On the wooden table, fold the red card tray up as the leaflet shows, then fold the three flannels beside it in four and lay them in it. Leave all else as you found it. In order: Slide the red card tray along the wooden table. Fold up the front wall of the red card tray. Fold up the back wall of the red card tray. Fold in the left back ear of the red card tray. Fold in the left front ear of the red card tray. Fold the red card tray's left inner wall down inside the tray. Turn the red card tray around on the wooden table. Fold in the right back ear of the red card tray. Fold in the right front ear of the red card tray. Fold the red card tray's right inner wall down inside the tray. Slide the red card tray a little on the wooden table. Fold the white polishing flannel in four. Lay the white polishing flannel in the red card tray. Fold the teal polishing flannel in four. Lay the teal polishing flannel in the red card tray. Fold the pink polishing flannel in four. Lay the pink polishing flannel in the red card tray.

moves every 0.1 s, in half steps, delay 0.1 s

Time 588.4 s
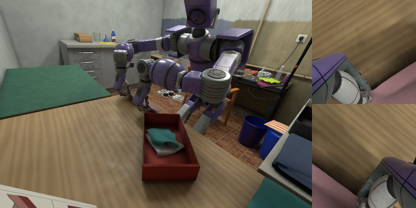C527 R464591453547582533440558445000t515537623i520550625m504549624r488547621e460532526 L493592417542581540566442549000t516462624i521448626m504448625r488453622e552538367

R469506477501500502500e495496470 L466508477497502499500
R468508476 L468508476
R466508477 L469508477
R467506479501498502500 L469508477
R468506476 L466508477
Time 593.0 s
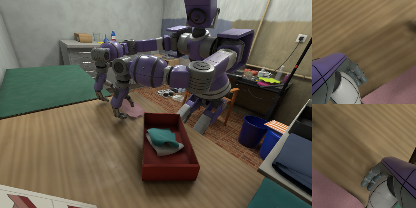C527 R442588439546582535440558445047t515516624i521577626m504578625r487578622e459531507 L471588402543582539566443549047t515484625i521422625m504421625r487422622e540534374

Lm500501500
hold
R499498503498498501500 L500500500498502501500t500503500i500497500m500497500r500497500
R498488511494494509500e497488528 L504492507494508506500t500507500i500494500m500493500r500493500
R498478523488490515500e497482550 L508482512490514511500i500494500
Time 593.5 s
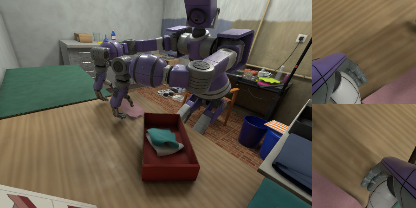C527 R441588439545583535440556443047t515516624i521577626m504578625r487578622e458530507 L471588402542583537567444548049t515485625i521421626m504421625r487421622e540534375

R500472529486488519500 L512476514488516515500
R498470530486486519500 L513476513487516516500
R497472528488486518500 L513480513488516515500
R497474528488486518500 L512480514490516514500e513482484
R499484534484486515500 L512478514488516515500e513484487
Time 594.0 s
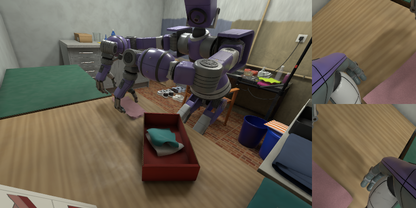C527 R440580446525593528439537430047t515516624i521577626m504578625r487578622e459526522 L474582405534592521581460543060t515491625i521416625m504416625r487415622e544531370

R497492540482486512500 L512478514488518515500e514490488
R498496542480486510500 L515486519492520517500e517494486
R500498543482486512500 L516496521495522518500e523504485
R500498543482486512500 L517500522496522519500e525508486
R500498540480486510500 L515500523496522519500
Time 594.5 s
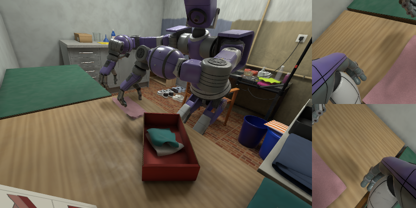C527 R439578457509599513446516417047t515516624i521577626m504578625r487578622e464525542 L477579410521597508593478529060t515491625i521416625m504416625r487415622e549529366

R500498540480486510500 L514502522496522519500
R499496539483486511500 L514502522496522519500
R499498524490492507500 L517500522496522519500
L516500521496520519500
R498502501500500500500 L509502511498512511500
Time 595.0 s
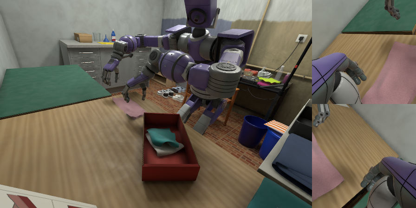C527 R439577465500600500455500411047t515516624i521577626m503578625r487578622e473523557 L481579416503600500600497509060t515491625i521416625m504416625r487415622e556532363

L502500503499504503500
hold
hold
L494504506500514500500
L488508515500528500500
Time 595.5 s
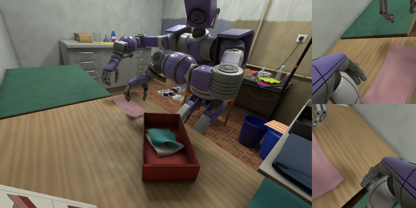C527 R439578465500600500455500411047t515516624i521577626m503578625r487578622e473523557 L481579417499600499600501504060t515491625i521416625m504416625r487415622e558532362

L487510520500532500500
L489508519500532500500
L489508519503534501500
L488508518503532501500e491494504
L488510518500532500500e486490504
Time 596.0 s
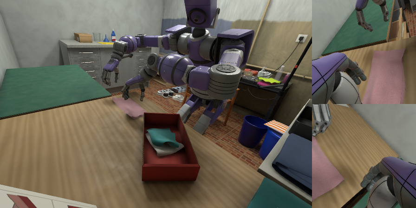C527 R439578465500600500455500411047t515516624i521577626m503578625r487578622e473523557 L478581422499600500596501473060t515491625i521416625m504416625r487415622e557533363

L486508519500532500500
L488508518500532500500
L489508519500532500500
L487508520500532500500
L488510518501532502500
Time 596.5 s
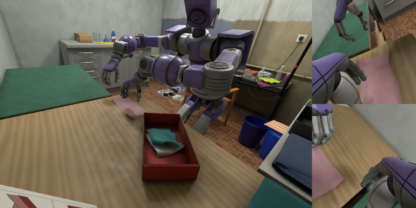C527 R439578465500600500455500411047t515516624i521577626m504578625r487578622e473523557 L474584427500600500584500445060t515491625i521416625m504416625r487415622e552531365

L490524514500532500500
L492536513500528500500
L493542512500528500500
L494542509500526500500
L496532505500516500500
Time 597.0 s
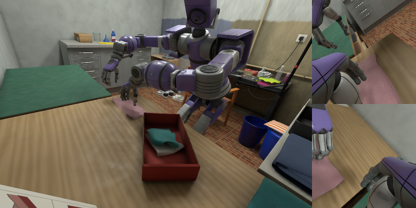C527 R439578465500600500455500411047t515516624i521577626m504578625r487578622e473523557 L472592431500600500564500424060t515491625i521416625m504416625r487415622e547535369

L499520503e496506505
L500516500e498502501
L500514500e501504502
L500508500
hold
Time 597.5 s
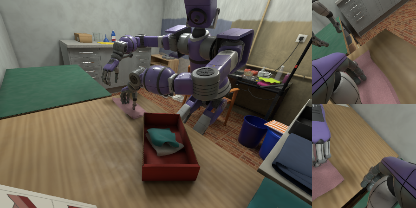C527 R439578465500600500455500411047t515516624i521577626m504578625r487578622e473523557 L471597432500600500561501421060t515491625i521416625m504416625r487415622e546538371

hold
Lt500499500
Lt500496500i500503500m500503500r500503500
Lt500494500i500505500m500505500r500505500
Lt500495500
Lt500495500i500505500m500505500r500505500
Lt500496500i500505500m500505500r500505500
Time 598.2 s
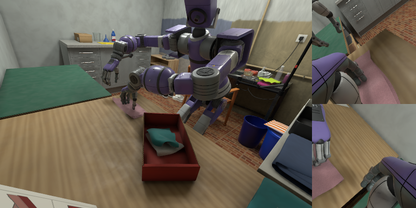C527 R439578465500600500455500411047t515516624i521577626m503578625r487578622e473523557 L471597432499600500561501421054t515489625i521419625m504420625r487419622e546538371

Lt500496500i500505500m500505500r500505500
Lt500496500i500505500m500505500r500505500
Lt500495500i500505500m500505500r500506500
Li500506500m500505500r500506500
Lt500495500i500506500m500505500r500506500
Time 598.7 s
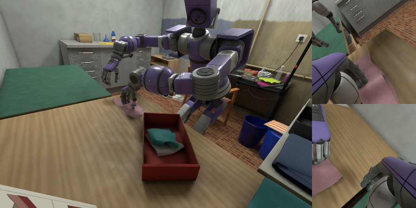C527 R439578465500600500455500411047t515516624i521577626m503578625r487578622e473523557 L471597432499600500561501421044t515485625i521425626m504426625r487427622e546538371

Lt501495500i500506500m500505500r500506500
Lt501494500i500506500m500505500r500506500
Lt501494500i500506500m500505500r500506500
Lt500494500i500506500m500505500r500506500
Lt500493500i500506500m500505500r500506500
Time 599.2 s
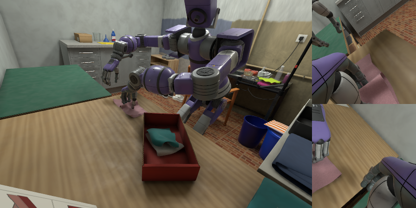C527 R439578465500600500455500411047t515516624i521577626m503578625r487578622e473523557 L471597432499600500561501421031t515480625i521433626m504434625r487436622e546538371

Lt500493500i500507500m500505500r500506500
Lt500493499i500507499m500505500r500506499
Lt500492499i500508499m500505500r500506499
Lt500493499i500507499m500505500r500506500
Lm500505500r500505500
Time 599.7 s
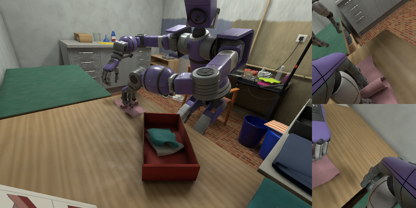C527 R439578465500600500455500411047t515516624i521577626m504578625r487578622e473523557 L471597432499600500561501421015t515472624i521442625m504442625r487445622e546538371

Lt500495500i500505500m500505500r500505500
Lt500495500i500505500m500505500r500505500
Lt500495500i500506500m500505500
Lt500493500i500507499m500505500
Li499502499m500505499
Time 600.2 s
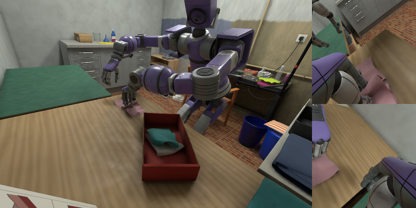C527 R439578465500600500455500411047t515516624i521577626m503578625r487578622e473523557 L471597432499600501561501421005t515468625i522447626m504448626r487452622e546538371

L501508497t501488497i499507498m500503499
Lt501480493i498512495m500505497
Lt502475490i498516494m500507496
hold
hold
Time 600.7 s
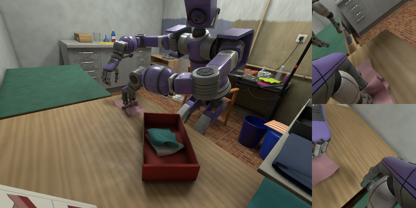C527 R439578465500600500455500411047t515516624i521577626m504578625r487578622e473523557 L471597432499600500561501421000t515465625i518450625m503451626r487453622e546538371

hold
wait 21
L501500497
L501492497
L501484497
L500480500
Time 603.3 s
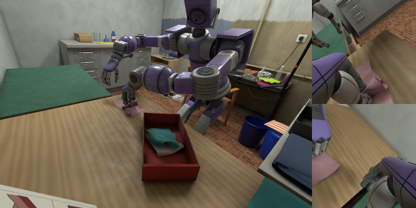C527 R439578465500600500455500411047t515516624i521577626m504578625r487578622e473523557 L471595431500600500561500421000t514465625i517450625m503451626r487453622e546538371

L500480500
L500478500
L503468498500502500500
L508454497500504500500
L508446497500504500500
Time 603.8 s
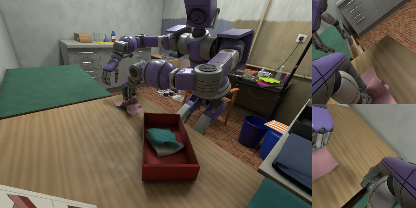C527 R439578465500600500455500411047t515516624i521577626m504578625r487578622e473523557 L472588431499600500560501420000t514465625i517450625m503451626r487453622e546535370

L508448497499504498500e501466490
L508448497499504498500
L511450495500506500500
L531456485503512501500
L552464473503520501500
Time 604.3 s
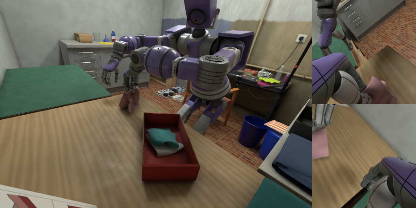C527 R439578465500600500455500411047t515516624i521577626m503578625r487578622e473523557 L475574430499600500556500417000t514465625i517450625m503451626r487453622e547527367

L562468467504524502500
L562468467506526501500
L560470468504526499500e547490477
L560472468504524499500
L560484468504524499500
